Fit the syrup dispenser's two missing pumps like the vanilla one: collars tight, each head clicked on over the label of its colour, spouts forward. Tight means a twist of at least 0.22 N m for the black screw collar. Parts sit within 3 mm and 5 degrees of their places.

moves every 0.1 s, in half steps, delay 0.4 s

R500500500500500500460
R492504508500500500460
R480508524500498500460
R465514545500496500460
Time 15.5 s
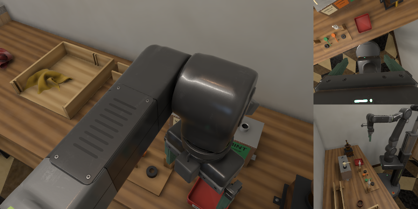C549 R516609293500600500568500427110e456542224

R450520562500494500460
R442522572500492500500
R438524578502492500500
R436526579501492502500
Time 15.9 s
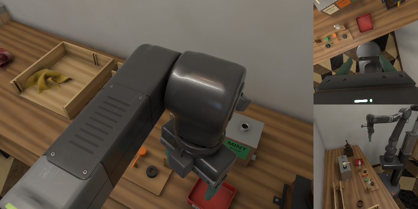C549 R514610297500600500569500428071e457541224

R436526579501492502500
R436524579502492500500
R438524580502492500500
R438524578500492500500
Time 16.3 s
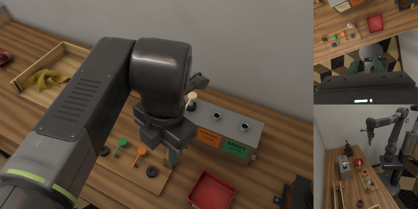C549 R501615313501600500573499432042e462541229

R436524577500492502500
R436524577501492502500
R438524580502492500500
R438524580502492500500
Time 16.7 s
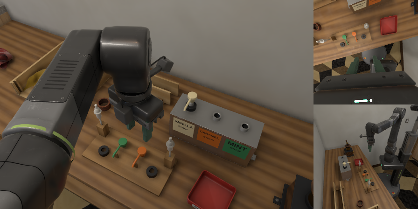C549 R487621330501600500577499436042e465540241

R436524577502492500500
R437524575501492502500
R439524576501492502500
R441526576502492500500
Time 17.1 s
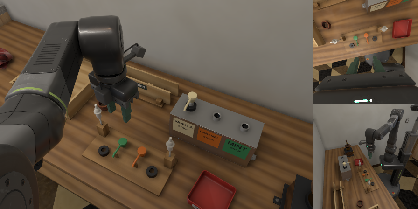C549 R473626348501600499581499441042e464542258

R439530574502492500500
R445544565500492500500
R459564552500494500500
R474568533502494500500
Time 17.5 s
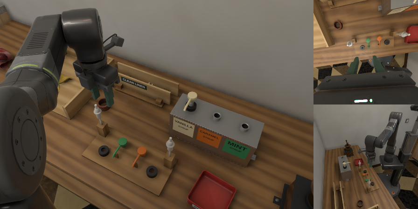C549 R459632365500600500584500446042e459546274

R489558514
R498538501501498502500
R500522498
R501510496
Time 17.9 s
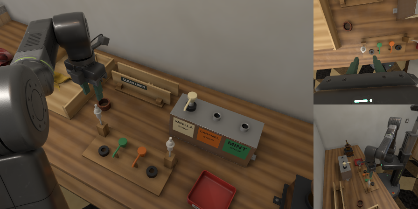C549 R448644379501600499587499451042e453554290

hold
R500498498
hold
hold
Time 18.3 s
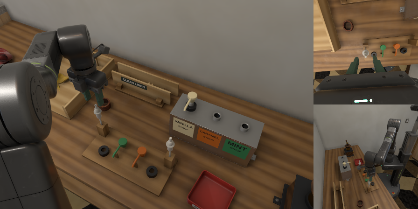C549 R448651380500600500588500452042e452556295

hold
hold
R501498496
hold
R501498496
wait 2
R500516498
R500534500
R500544500
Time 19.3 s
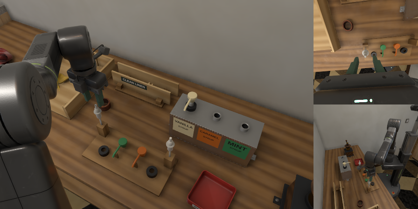C549 R448651380500600500588500452042e452556295

R500542500
R500532498
R500518498
R500506498
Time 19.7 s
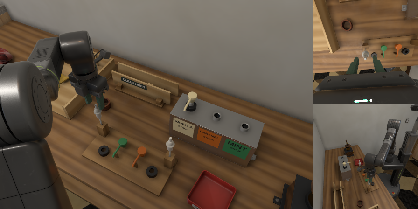C549 R448656380500600500588500452042e451557296

hold
hold
R500498498500500500470
hold
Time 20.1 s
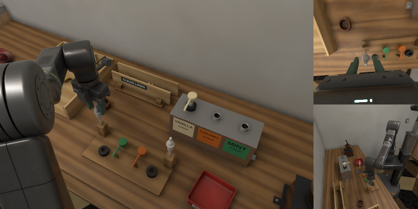C549 R447663380500600500588500452042e451559299

hold
hold
hold
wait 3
R501478496500500500496
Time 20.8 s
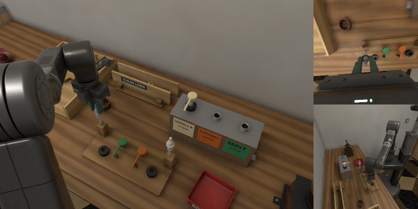C549 R447663380500600500588500452015e451559299

R501454496
R500428498
R500410498
R507398498
R515398495
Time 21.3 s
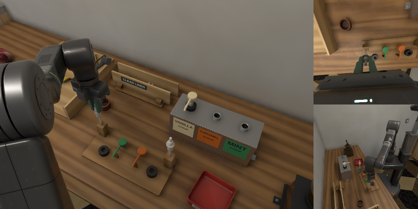C549 R447660380500600500588500452014e451559298

R532404493
R549412491
R566426489
R581440488
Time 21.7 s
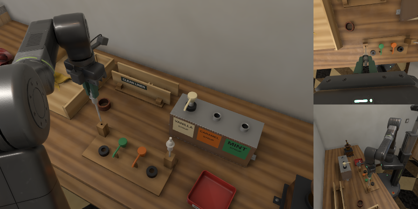C549 R448640380500600500588500452014e453555292

R594460485
R600472485
R602480485500498498500
R600482485
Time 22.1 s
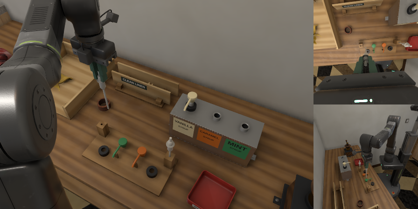C549 R460622378499600500588501452014e457551287

R601484483
R603484483
R603484483
R600484485
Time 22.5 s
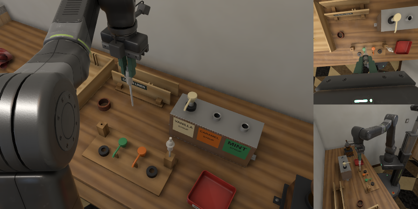C549 R482616375500600500588500453014e465550285

R601482483
R603482483
R601482483
R601484483
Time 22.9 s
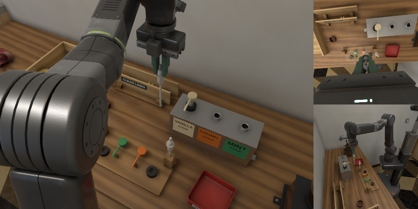C549 R505613372500600500588500453014e472550285

R601482483
R601482483
R600484485
R600486485
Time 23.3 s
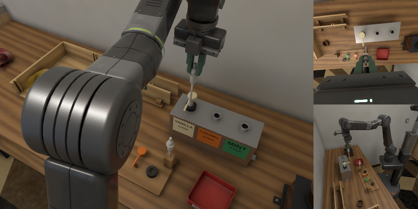C549 R527609369500600500588500453014e481553287

R599500482
R594518483
R577546488
R554568490
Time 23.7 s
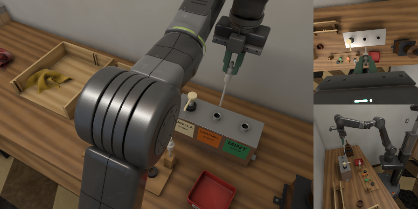C549 R549606366500600500588500453014e492558292

R526568494
R509552496
R500532498500500500500
R499516498
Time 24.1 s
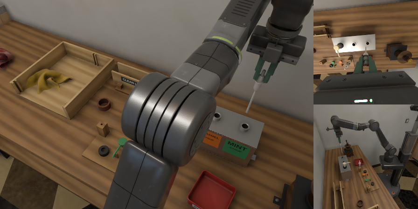C549 R568613363499600500588500453014e503565297

hold
R499500498
hold
hold
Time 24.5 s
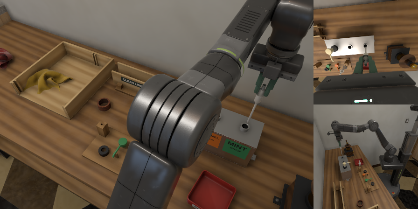C549 R571623363500600500588500453014e505566297

hold
hold
hold
R497498497
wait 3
R498514500
R498534501
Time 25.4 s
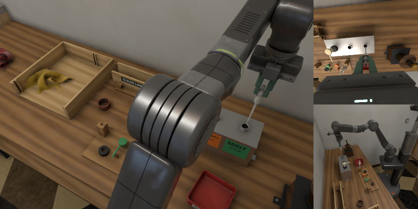C549 R571624362500600500588500453014e505566297

R498558501
R498576500
R499586498
R500584498500500500500
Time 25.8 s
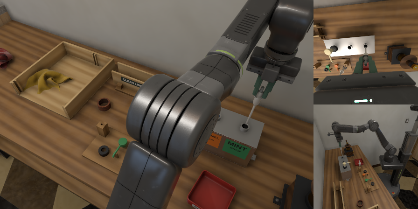C549 R570626363499600500588500453014e505566297

R500568498
R499550498
R499538498500500500500
R499530498
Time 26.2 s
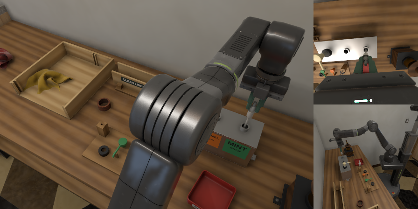C549 R570644363499600499588500453014e506567298

R499528498
R499526498
R499524498
R500520500
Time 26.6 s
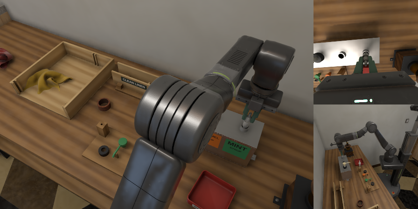C549 R570655363499600499588500453014e507570300

R500512498
R499504498
hold
hold
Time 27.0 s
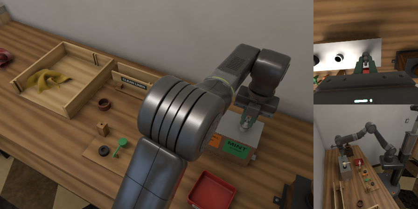C549 R570661363499600499588500453014e508571301

R499500498500500500519
hold
hold
R500498498
R500494498
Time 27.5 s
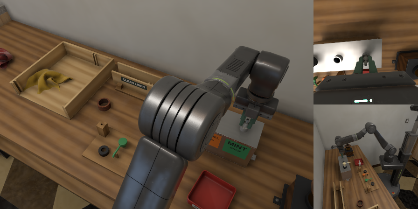C549 R570662363499600499588500453014e508572302

R499478498
R499458498500500500508
R497430497
R489412495
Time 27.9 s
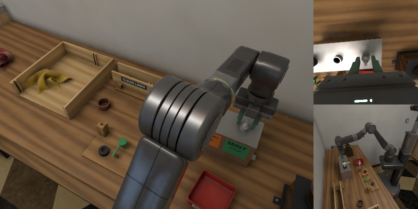C549 R570662363499600499588500453033e508572302

R465414490
R442432484
R421460477
R406484471
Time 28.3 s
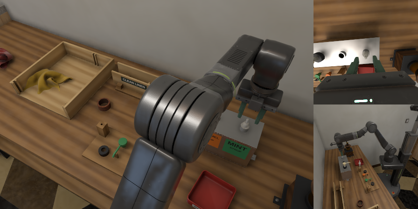C549 R570651363499600499588500453041e507569300

R400498470
R400504472
R402506472502500500500
R402504472
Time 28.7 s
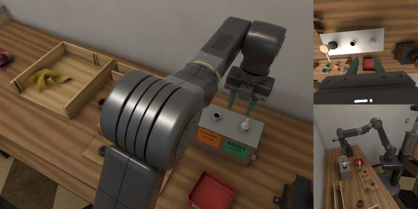C549 R556639359499600499588500453041e498560293

R400504470
R402506471
R411518475500502500500
R425530478
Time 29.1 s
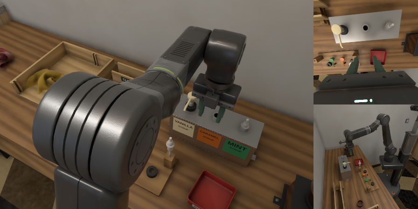C549 R534640354500600500588500453041e486551283

R452540485
R479540493
R495530497
R500518498
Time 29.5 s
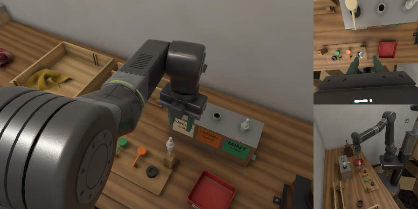C549 R514643348500600500588500452041e476546274

hold
R500500498
hold
hold
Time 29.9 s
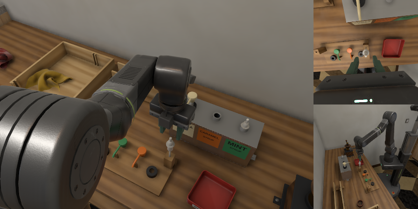C549 R509651347500600500588500452041e474546274

R500516498
R500536498
R500546498
R499544498
R499532498
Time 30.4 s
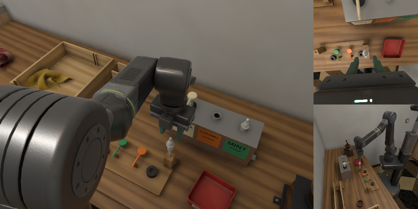C549 R509651347500600500588500452041e474546275

R501518496
hold
R500500498
R499500498500500500470
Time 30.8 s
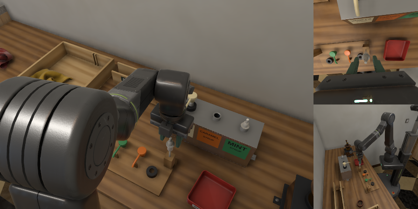C549 R509661347500600500588500452041e475548279

R499500498
hold
hold
R500498498
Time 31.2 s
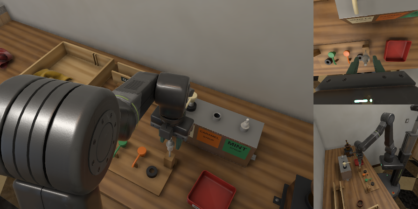C549 R509663347500600500588500452041e476549280

hold
R500498498500500500496
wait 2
R499480498
R499458498
R500432498
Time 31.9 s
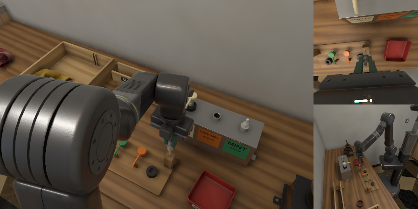C549 R509663347500600500588500452014e476549281

R502412499
R506400501
R513402507
R530410520
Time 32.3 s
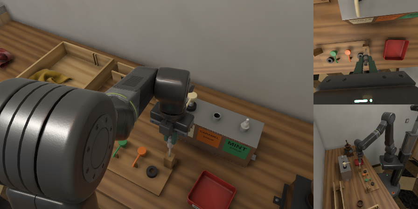C549 R509657347500600500588500452014e475548278

R546422530
R562438542
R573452548
R578464552
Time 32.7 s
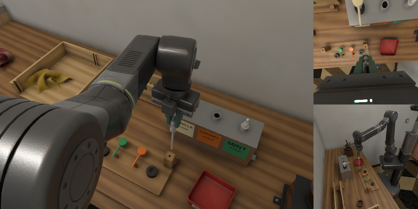C549 R511636348500600500588500452014e473545270

R580470552
R578470552
R576472551
R569486545
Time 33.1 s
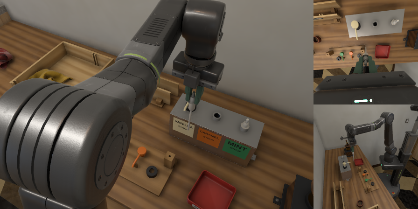C549 R525623358499600499588500452014e479548278

R555504536
R534524520
R514534510
R504528501
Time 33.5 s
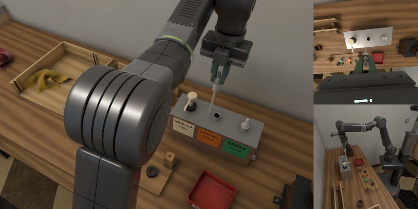C549 R543617370499600499588500452014e489557292

R500516498
hold
hold
hold
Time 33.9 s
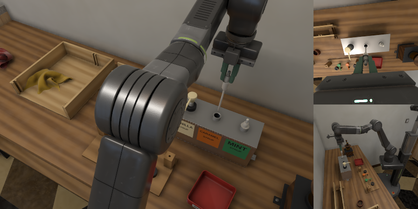C549 R549623374500600499588500452014e495563299

R497514495
R497534495
R499558496500498500500
R499576496
R499586498500500500500
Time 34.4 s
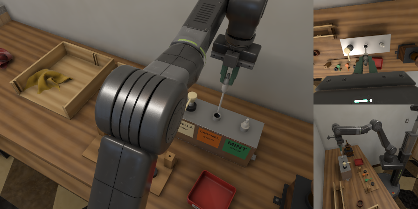C549 R549624374500600500588500452014e495564300

R499584498
R500570498
R500550498
R499536496
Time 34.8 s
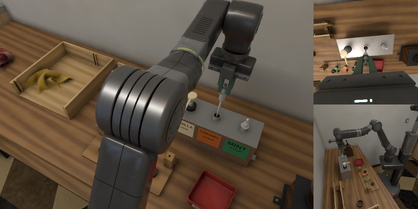C549 R549636374500600499588500453014e495564300

R499530496
R500528498
R500528498
R499524498
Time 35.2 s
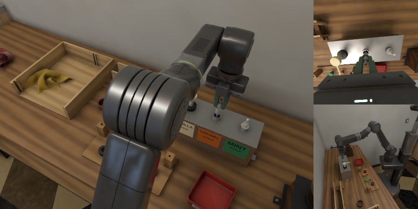C549 R549652374500600499588500452014e496567303

R499520498
hold
R500502498
hold
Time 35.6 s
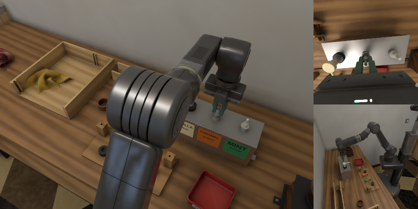C549 R549659374500600499588500453014e497568305

hold
hold
R499498498500500500519
hold
hold
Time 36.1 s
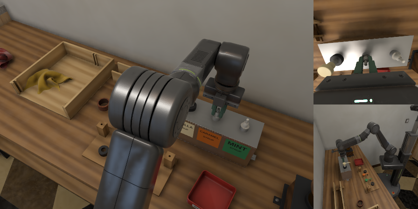C549 R549662374500600499588500452014e497569305

hold
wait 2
R500496498
R500480498
R499460496500500500524
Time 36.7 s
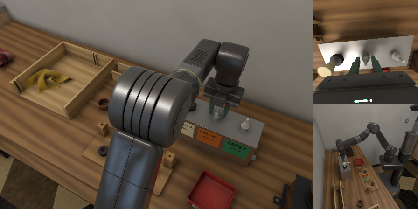C549 R549662374500600499588500452033e497569305

R497432495
R493414494
R479420485
R461442472
R442478459
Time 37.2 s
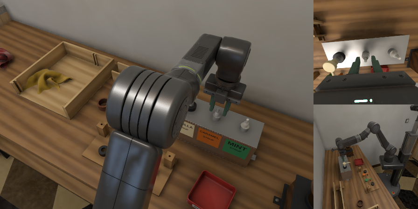C549 R549656374500600499588500452033e497568304

R427510452
R424532449
R424542449
R424546449
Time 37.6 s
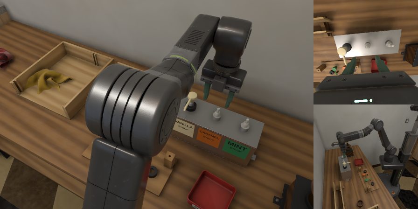C549 R543641370500600499588500452057e492561298

R424544449
R426544449
R426544449
R426548449
